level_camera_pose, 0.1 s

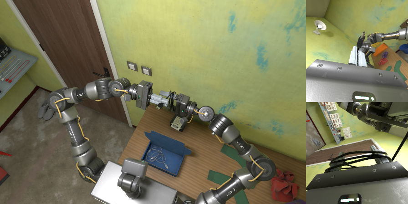R 5 878 556, -91 1 41, -1 -100 1, 79. L 15 774 472, 91 -1 -40, -17 90 -40, 3. Base. Camera 1793, -4 85 52, 100 5 0
R501720389409501541499400501079 L504694368591499460483590460003 B500500500

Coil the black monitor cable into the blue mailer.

R503717392409501541499400500080 L505701370591499459498600493000
